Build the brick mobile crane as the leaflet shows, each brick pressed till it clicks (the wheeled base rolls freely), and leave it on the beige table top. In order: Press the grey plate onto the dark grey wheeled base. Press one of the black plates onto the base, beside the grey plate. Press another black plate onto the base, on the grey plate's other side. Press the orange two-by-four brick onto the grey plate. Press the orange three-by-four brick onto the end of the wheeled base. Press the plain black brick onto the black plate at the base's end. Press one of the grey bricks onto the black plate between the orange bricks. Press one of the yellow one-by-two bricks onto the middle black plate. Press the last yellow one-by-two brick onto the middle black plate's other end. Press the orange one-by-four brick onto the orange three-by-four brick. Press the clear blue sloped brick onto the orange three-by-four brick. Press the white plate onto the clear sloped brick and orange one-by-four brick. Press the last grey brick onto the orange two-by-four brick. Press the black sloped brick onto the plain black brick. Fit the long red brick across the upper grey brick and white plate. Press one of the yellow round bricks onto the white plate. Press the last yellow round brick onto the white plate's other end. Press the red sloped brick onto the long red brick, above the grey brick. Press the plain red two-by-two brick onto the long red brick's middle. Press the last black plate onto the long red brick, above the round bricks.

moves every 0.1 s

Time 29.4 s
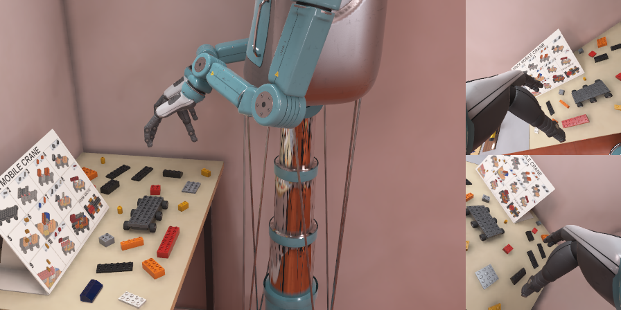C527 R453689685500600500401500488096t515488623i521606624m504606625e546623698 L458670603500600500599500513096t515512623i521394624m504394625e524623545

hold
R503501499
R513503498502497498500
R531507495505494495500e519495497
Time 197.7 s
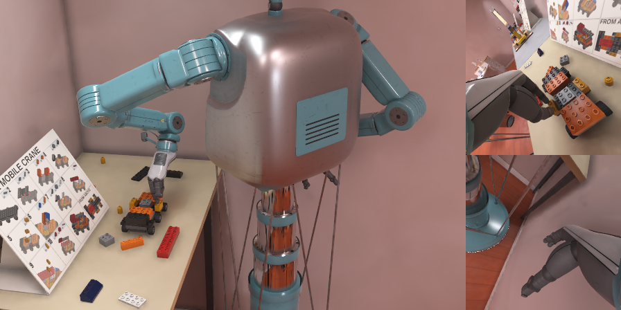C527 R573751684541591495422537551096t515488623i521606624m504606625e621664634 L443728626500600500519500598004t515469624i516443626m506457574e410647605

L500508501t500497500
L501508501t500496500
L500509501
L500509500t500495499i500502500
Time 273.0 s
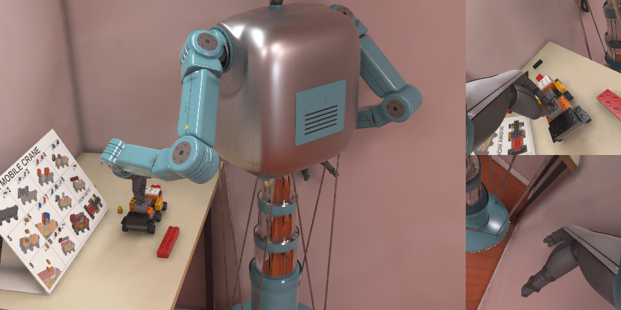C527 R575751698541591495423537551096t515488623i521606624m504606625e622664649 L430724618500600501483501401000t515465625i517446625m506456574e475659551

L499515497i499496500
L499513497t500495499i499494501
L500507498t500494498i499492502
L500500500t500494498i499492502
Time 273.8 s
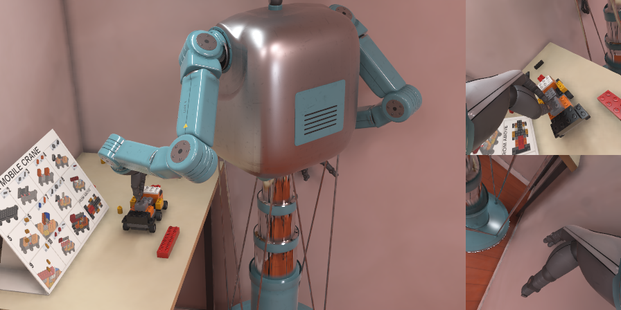C527 R574751698541591495423537551096t515488623i521606624m504606625e622664649 L429720617500600500483500401000t516460623i516440625m506456574e474657549

L486493491t501485494i503518493
L494497496t501489496i502512495m500500497
Lt499507502i499497502m500500502
hold
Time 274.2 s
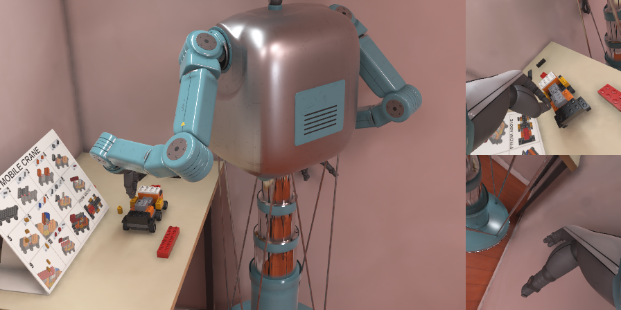C527 R574751698541591495423538551096t515488623i521606624m504606625e622664649 L425718614500600500483500401000t516457623i516446624m506456571e473656549

hold
Li500499500m500500502
Lm500500501
hold
hold
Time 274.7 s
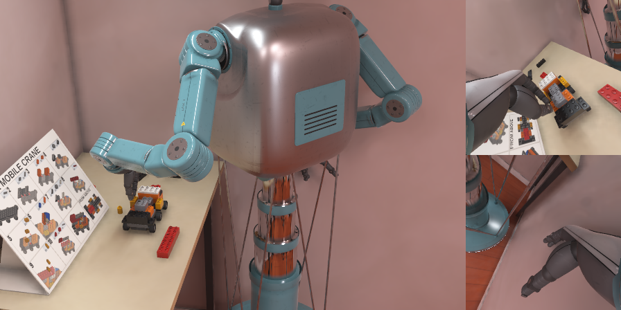C527 R574751698541591495423537551096t515488623i521606624m504606625e622664649 L425718614500600500483500401000t515463624i516443625m506456574e473656549

L500488503t500503500i499497500
L501477506500503500500t500508500i499492500
L503473510499515499500t500513500i499486500
L503476514499527499500t500517500i499483500
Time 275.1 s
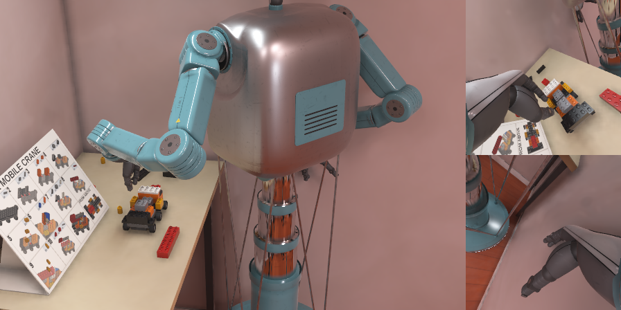C527 R575751698541591495423537551096t515488623i521606624m504606625e622664649 L426710617501600499470500405012t515472625i515434625m506456574e468654548

L503477519499536498500t501518500i500482500
L504476522499540497500t500519500i500482500
L505475524498541498500t500519500i500482500
L505475525498541498500
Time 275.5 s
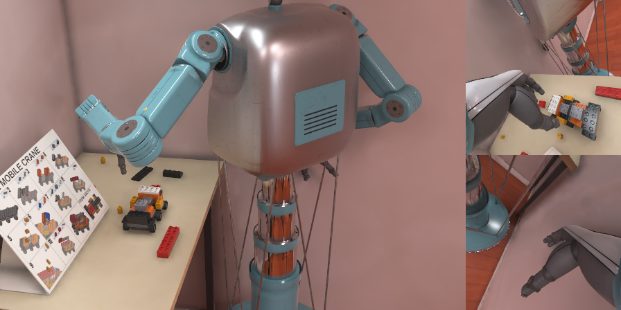C527 R574751698541591495423538551096t515488623i521606624m504606625e622664649 L427701625502600497428499431042t515492625i515414626m506456574e444648553

L505476523498538498500
L505478521498535499500
L505482518498529499500
L503485513499523499500e471478531
